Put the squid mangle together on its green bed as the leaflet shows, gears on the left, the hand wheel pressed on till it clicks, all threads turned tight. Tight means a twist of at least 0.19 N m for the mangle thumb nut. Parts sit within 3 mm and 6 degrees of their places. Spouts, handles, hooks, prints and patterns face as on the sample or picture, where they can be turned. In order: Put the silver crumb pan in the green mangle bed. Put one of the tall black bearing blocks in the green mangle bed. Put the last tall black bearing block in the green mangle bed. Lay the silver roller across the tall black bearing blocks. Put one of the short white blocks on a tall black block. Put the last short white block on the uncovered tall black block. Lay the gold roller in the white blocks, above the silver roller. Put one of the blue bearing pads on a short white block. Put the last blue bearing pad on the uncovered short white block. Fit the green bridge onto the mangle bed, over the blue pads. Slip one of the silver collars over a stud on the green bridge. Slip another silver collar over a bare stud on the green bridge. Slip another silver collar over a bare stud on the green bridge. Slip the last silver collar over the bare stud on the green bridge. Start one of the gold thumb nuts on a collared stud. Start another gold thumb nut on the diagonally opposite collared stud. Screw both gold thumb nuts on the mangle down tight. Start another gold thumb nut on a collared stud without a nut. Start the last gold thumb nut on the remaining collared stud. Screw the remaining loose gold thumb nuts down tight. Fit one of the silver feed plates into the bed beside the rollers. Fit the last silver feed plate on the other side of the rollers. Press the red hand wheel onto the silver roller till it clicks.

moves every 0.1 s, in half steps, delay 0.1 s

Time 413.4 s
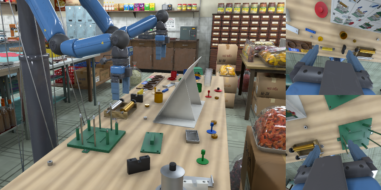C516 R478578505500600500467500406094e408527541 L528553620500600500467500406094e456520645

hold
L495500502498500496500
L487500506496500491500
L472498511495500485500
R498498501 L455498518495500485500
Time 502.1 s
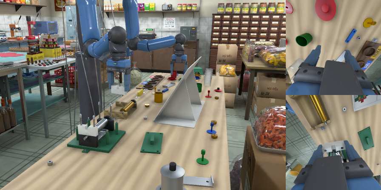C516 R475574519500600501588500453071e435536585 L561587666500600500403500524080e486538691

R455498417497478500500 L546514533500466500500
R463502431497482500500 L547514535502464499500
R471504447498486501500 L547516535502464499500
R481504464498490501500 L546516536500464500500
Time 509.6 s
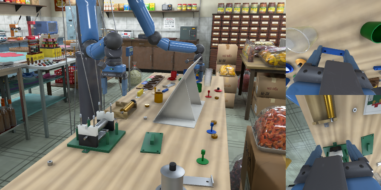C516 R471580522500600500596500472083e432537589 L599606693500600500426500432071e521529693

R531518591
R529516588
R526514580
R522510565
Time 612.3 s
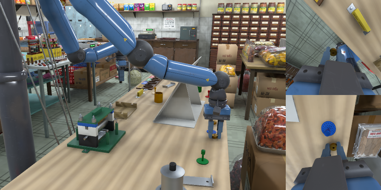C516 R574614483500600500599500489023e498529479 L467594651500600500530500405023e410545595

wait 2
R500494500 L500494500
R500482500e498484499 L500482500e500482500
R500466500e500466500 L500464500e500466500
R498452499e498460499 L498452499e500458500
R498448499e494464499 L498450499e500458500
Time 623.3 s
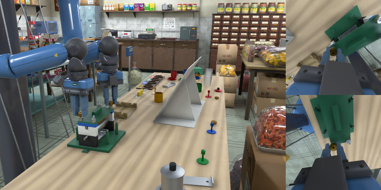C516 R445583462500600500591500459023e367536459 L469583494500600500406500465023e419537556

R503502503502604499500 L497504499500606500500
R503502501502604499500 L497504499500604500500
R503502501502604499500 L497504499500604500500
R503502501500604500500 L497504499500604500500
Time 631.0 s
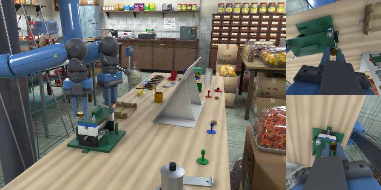C516 R445583462500600500401500489023e366536459 L469583494500600500564500577023e419537556

hold
hold
hold
hold
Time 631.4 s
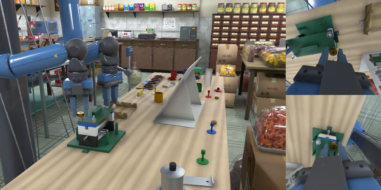C516 R445583462500600500401500489031e366536459 L469583494500600500564500577031e419537556

L498500501
R501498502500492500500 L498500501500492500500
R500500500500454500500 L500500500500454500500
R500500500500414500500 L500500500500416500500
R498500501500396500500 L500500500500398500500
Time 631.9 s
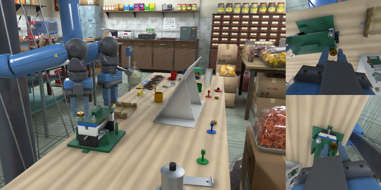C516 R445583462500600500403500474031e366536459 L469583495500600500551500586031e419537556

R500498500500394500500 L500500500500392500500
R500500500500394500500 L500498500500392500500
R500500500500392500500 L500498500500392500500
R500500500500392500500 L500500500500392500500
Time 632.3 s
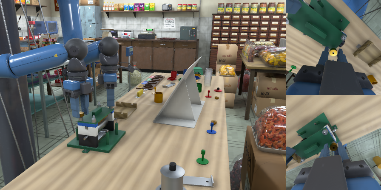C516 R445583462500600500442500419031e366536459 L469583494500600500485500599031e419537556

R500500500500392500500 L500500500500392500500
R500500500500392500500 L500500500500392500500
R500498500500392500500 L500500500500392500500
R500498500500392500500 L500500500499392503500
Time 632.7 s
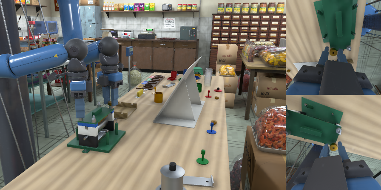C516 R445583462500600500519500402031e366536459 L469583494500600500418500557031e419537556

R500500500500392500500 L500500500499392503500
R500500500500392500500 L500500500500392500500
R500500500500394500500 L498498501500394500500
R498500501500392500500 L498498501500394500500
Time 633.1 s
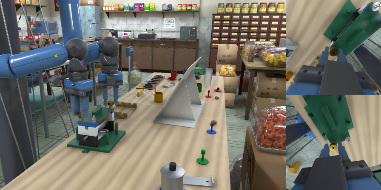C516 R445583462500600500590501456031e367536459 L469583494500600499405500469031e419537556

R498500501499392498500 L500500500501392502500
R500498500499392498500 L500500500501392502500
R500498500500400500500 L500500500500400500500
R500500500500438500500 L500500500500436500500
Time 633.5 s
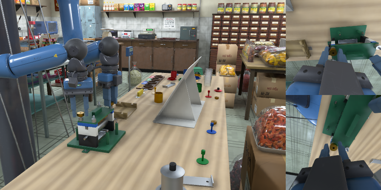C516 R445583462500600500597500525031e366536459 L469583494500600500448500415031e419537556

R500500500500478500500
R500500500
hold
R500500500500500500469 L500500500500500500469
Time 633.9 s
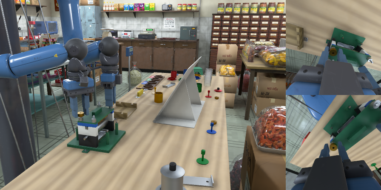C516 R445583462500600500580500560031e366536459 L469583495500600500484500401031e419537556

hold
hold
hold
hold
hold
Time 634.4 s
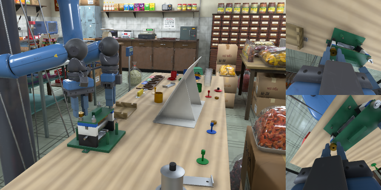C516 R445583462500600500580500560024e366536459 L469583495500600500484500401023e419537556

R500500500500508500500 L500498500500508500500
R500500500500546500500 L500498500500546500500
R500500500500586500500 L500498500499586498500
R500500500500604500500 L500498500499604498500
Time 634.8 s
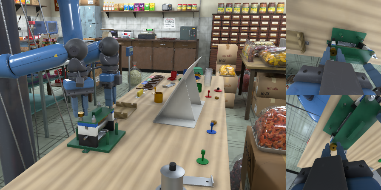C516 R445583462500600500592500539023e366536459 L469583495500600500461500408023e419537556

R500500500500608500500 L500498500500606500500
R500500500500608500500 L500498500500606500500
R500500500500608500500 L500498500500608500500
R500500500500608500500 L500498500500608500500
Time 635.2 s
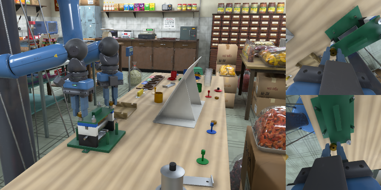C516 R445583462500600500592500460023e366536459 L469583494500600500407500464023e419537556

R500500500500608500500 L500498500500608500500
R500500500500608500500 L500498500499608498500
R500500500500606500500 L500498500499608498500
R500500500500606500500 L500498500500608500500
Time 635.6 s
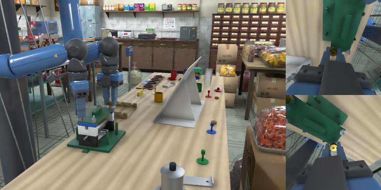C516 R445583462500600500534500406023e366536459 L468583494500600500410500544023e419537556

R500500500500608500500 L500498500499608498500
R500500500500608500500 L500498500499608498500
R500500500500608500500 L500498500500608500500
R500500500500608500500 L500498500500608500500
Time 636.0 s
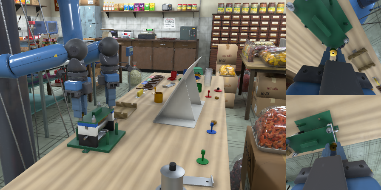C516 R445583462500600500455500411023e366536459 L468583495500600500470500595023e419537556

R500500500500608500500 L500498500499608498500
R500500500500608500500 L500498500500608500500
R500500500500600500500 L500498500500600500500
R500500500500562500500 L500498500500562500500
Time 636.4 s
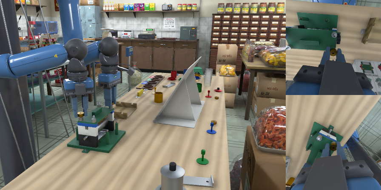C516 R445583462500600500404500471023e366536459 L468584495500600500548500588023e419537556

R500500500500522500500 L500498500500522500500
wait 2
R500500500500500500510 L499498498500500500510
R500500500500500500508 L499498498500500500508
hold
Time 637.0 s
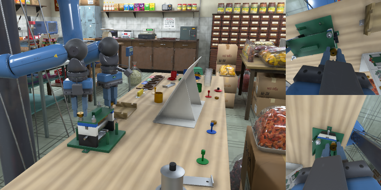C516 R445583462500600500401500489023e366536459 L468584495500600500564500577023e419537556

hold
hold
hold
hold
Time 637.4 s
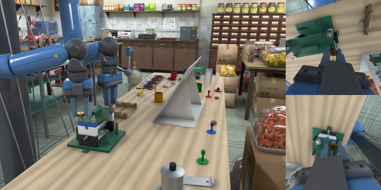C516 R445583462500600500401500489031e366536459 L468584495500600500564500577023e419537556

hold
hold
L501500502
R501500502500492500500 L501500502500492500500
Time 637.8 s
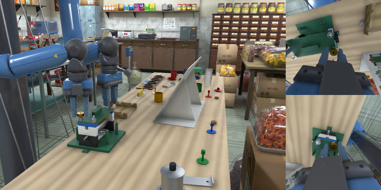C516 R445583462500600500401500489031e366536459 L468583494500600500564500577031e419537556

R501500502500454500500 L501500502500454500500
R500498500500414500500 L500500500500414500500
R499498498500398500500 L500500500500396500500
R500500500500394500500 L500498500500394500500
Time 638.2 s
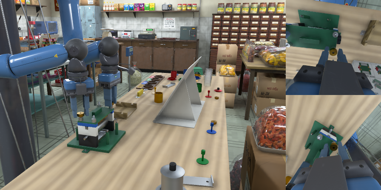C516 R445583462500600500415500448031e366536459 L469583494500600500525500597031e419537556

R500500500500392500500 L500498500500392500500
R500500500500392500500 L500500500500392500500
R500500500500392500500 L500500500500392500500
R500500500500392500500 L498500501500392500500
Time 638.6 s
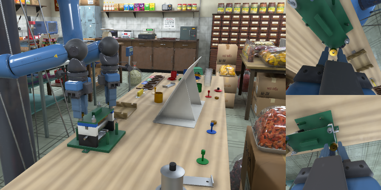C516 R445583462500600500479500402031e366536459 L469583494500600500447500585031e419537556

R500498500500392500500 L498500501500392500500
R498498501500392500500 L500500500500394500500
R498500501500392500500 L500500500500394500500
R500500500500392500500 L500498500498392501500
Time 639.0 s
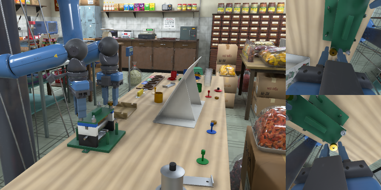C516 R445583462500600500557500418031e366536459 L469583494500600500402500520031e419537556

R500500500500394500500 L500498500498392501500
R500500500500392500500 L500500500501392502500
R500500500500392500500 L500500500501392502500
R500498500499392498500 L500500500500392500500
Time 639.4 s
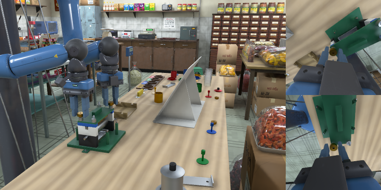C516 R445583462500600500597501475031e366536459 L469583495500600500413500451031e419537556

R500498500499392498500 L500500500500392500500
R500500500500400500500 L500500500500400500500
R500500500500438500500 L500498500500438500500
R500500500500478500500 L500498500500478500500
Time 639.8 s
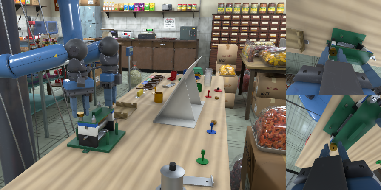C516 R445583462500600500583500556031e366536459 L469583494500600500480500402031e419537556

hold
hold
R500500500500500500469 L498500501500500500469
hold
L500500500
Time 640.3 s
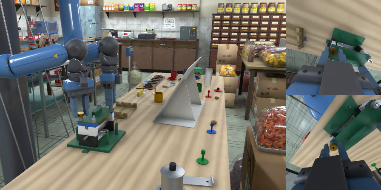C516 R445584462500600500580500560031e366536459 L468583495500600500484500401031e419537556

hold
hold
hold
R500498500500508500500 L500500500500508500500
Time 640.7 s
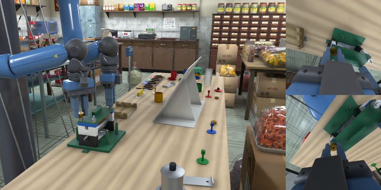C516 R445584462500600500580500560023e366536459 L469583495500600500484500401023e419537556

R500498500500546500500 L500500500500546500500
R500498500500586500500 L500500500500586500500
R500498500500604500500 L500500500500604500500
R500498500500608500500 L500500500500606500500
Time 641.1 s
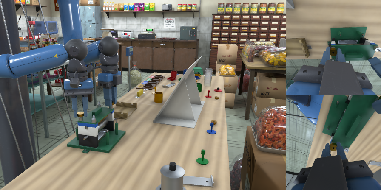C516 R445584462500600500598500520023e366536459 L469583495500600500444500417023e419537556

R500498500500608500500 L500500500500608500500
R500498500500608500500 L500500500500608500500
R500498500500608500500 L500500500500608500500
R500498500500608500500 L500500500500608500500
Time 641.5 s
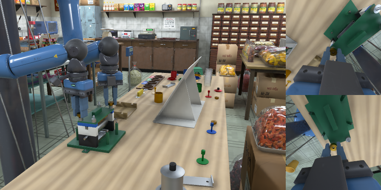C516 R445584462500600500582500442023e366536459 L469583495500600500401500484023e419537556

R500498500500608500500 L500500500500608500500
R500498500500608500500 L500500500500608500500
R500498500500608500500 L500500500500608500500
R500498500500608500500 L500500500500608500500
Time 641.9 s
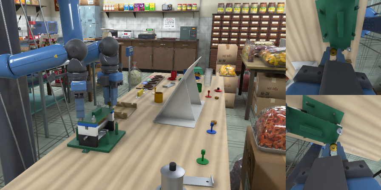C516 R445584462500600500514500401023e366536459 L469583495500600500421500561023e419537556

R500498500500608500500 L500500500500608500500
R500498500500608500500 L500500500500608500500
R500498500500608500500 L500500500500608500500
R500498500500608500500 L500500500500608500500
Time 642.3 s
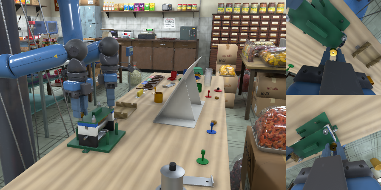C516 R445584462500600500438500422023e366536459 L469583495500600500490500599023e419537556

R500498500500608500500 L500500500500608500500
R500498500500600500500 L500500500498600501500
R500498500500562500500 L500500500498562501500
R500498500500522500500 L500500500500522500500
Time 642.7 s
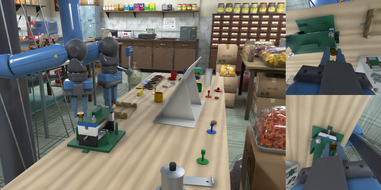C516 R445584462500600500401500485023e366536459 L469583495500600500560500580023e419537556

hold
hold
R500498500500500500510 L500500500500500500510
R500498500500500500508 L500500500500500500508
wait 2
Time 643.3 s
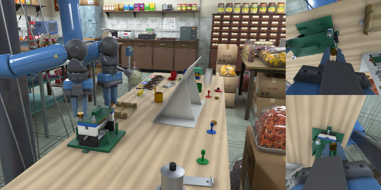C516 R445584462500600500401500489023e366536459 L469583495500600500564500577023e419537556

R500498500
hold
hold
hold
R500500500500492500500 L500500500500492500500
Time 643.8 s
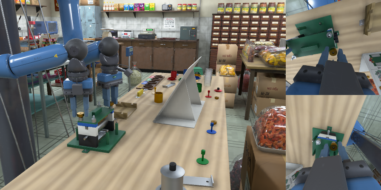C516 R445583462500600500401500489031e366536459 L469583495500600500564500577031e419537556

R500500500500454500500 L500500500500454500500
R500500500500414500500 L500500500500416500500
R500500500500396500500 L500500500500396500500
R498500501500394500500 L500500500500392500500
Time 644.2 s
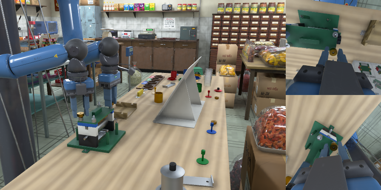C516 R445583462500600500410500457031e366536459 L469584495500600500535500594031e419537556

R498498501500394500500 L500498500500392500500
R500498500500392500500 L500498500500392500500
R500500500500392500500 L498500501500392500500
R500500500500392500500 L498500501500392500500
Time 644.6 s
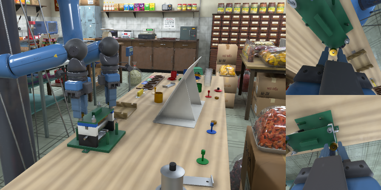C516 R445583462500600500479500402031e366536459 L469583494500600500447500585031e419537556

R500500500500392500500 L500500500500392500500
R500500500500392500500 L500500500500394500500
R500500500500392500500 L500500500500394500500
R500498500500392500500 L500498500500392500500
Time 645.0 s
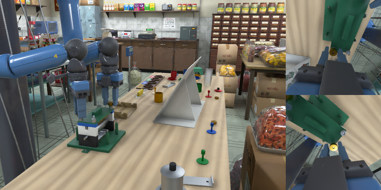C516 R445583462500600500557500418031e366536459 L469584495500600500402500520031e419537556

R500498500500392500500 L500498500500392500500
R500500500500392500500 L500500500498392501500
R500500500499392498500 L500500500498392501500
R500500500499392498500 L500500500501392502500
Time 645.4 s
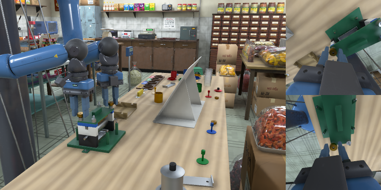C516 R445583462500600500599500485031e367536459 L469584495500600499419500442031e419537556

R500500500500394500500 L500498500501392502500
R500500500500400500500 L500500500500400500500
R500498500500438500500 L500500500500438500500
R500498500500478500500
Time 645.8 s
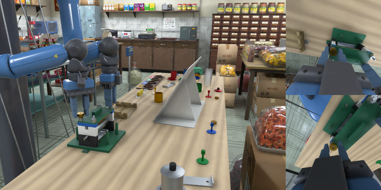C516 R445583462500600500583500556031e366536459 L469584494500600500480500402031e419537556

hold
L500500500500500500500
hold
R498500501500500500469 L500500500500500500469
hold
R500500500
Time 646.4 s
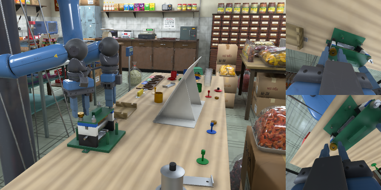C516 R445583462500600500580500559031e366536459 L469584494500600500484500401031e419537556

hold
hold
hold
R500500500500508500500 L497498499500508500500
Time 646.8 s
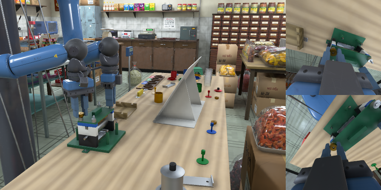C516 R445583462500600500580500559024e366536459 L469584495500600500484500401023e419537556

R500500500500546500500 L497498499500546500500
R500500500500586500500 L497498499500586500500
R500500500500604500500 L498498501500604500500
R500500500500606500500 L498498501500608500500
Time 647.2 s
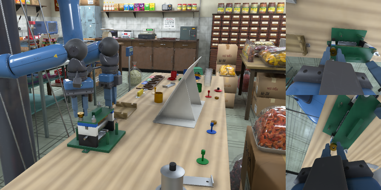C516 R445583462500600500596500530023e366536459 L469584494500600500453500412023e419537556

R500500500500608500500 L500498500500608500500
R500500500500608500500 L500498500500608500500
R500500500500608500500 L500498500500608500500
R500500500501608502500 L500498500500608500500
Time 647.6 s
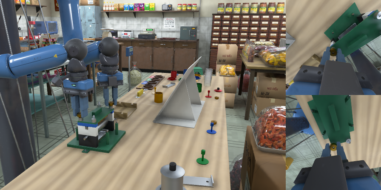C516 R445583462500600500587500451023e366536459 L469584494500600500403500474023e419537556

R500500500501608502500 L500498500500608500500
R500500500500608500500 L500498500500608500500
R500500500500608500500 L500498500500608500500
R500500500501608502500 L500498500498608501500
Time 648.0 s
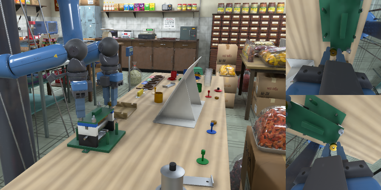C516 R445583462500600500524500403023e366536459 L468584494500600500415500552023e419537556

R500500500500606500500 L500498500498608501500
R500500500500608500500 L500498500499608498500
R500500500500608500500 L502498499499606498500
R500500500500608500500 L502498499500608500500
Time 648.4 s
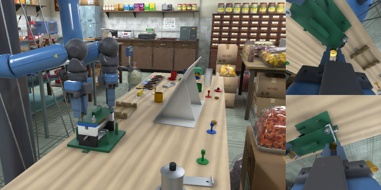C516 R445583462500600500446500416023e366536459 L468584495500600500480500598023e419537556

R500500500500608500500 L502498499500608500500
R500500500500600500500 L502498499500600500500
R500500500500562500500 L502498499500562500500
R501500502500522500500 L501498497498522501500
